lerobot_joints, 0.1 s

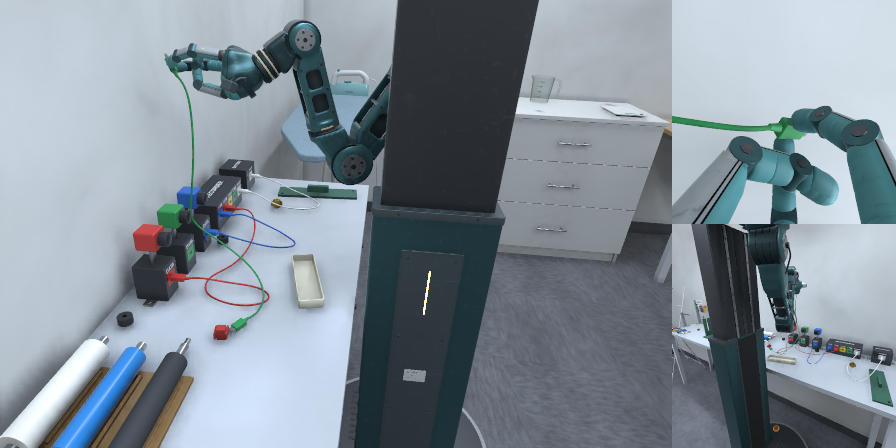R joints -107 26 138 5 -109 29, -49 504 455, -6 100 1, 42 1 91, 24, tips 0 30 106, 14 8 152, -14 8 152. Torso joints 730. Base. Camera -932 121 596, 89 7 -45, 10 -99 4
{"j1.pos": -107.2, "j2.pos": 26.3, "j3.pos": 138.1, "j4.pos": 4.8, "j5.pos": -109.5, "j6.pos": 29.2, "grip.pos": 16, "thumb_x.pos": 0.0, "thumb_y.pos": 29.6, "thumb_z.pos": 106.2, "index_x.pos": 13.8, "index_y.pos": 8.0, "index_z.pos": 152.5, "middle_x.pos": -13.7, "middle_y.pos": 7.9, "middle_z.pos": 152.3, "t1.pos": 729.7, "forward.pos": 0.0, "left.pos": 0.0, "turn_left.pos": 0.0}

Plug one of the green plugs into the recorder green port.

{"j1.pos": -100.9, "j2.pos": 27.2, "j3.pos": 138.2, "j4.pos": 3.2, "j5.pos": -107.5, "j6.pos": 19.5, "grip.pos": 6, "thumb_x.pos": 0.0, "thumb_y.pos": 29.5, "thumb_z.pos": 106.9, "index_x.pos": -4.7, "index_y.pos": -2.7, "index_z.pos": 140.8, "middle_x.pos": 4.5, "middle_y.pos": -2.6, "middle_z.pos": 140.4, "t1.pos": 729.7, "forward.pos": -0.2, "left.pos": 0.0, "turn_left.pos": 0.0}
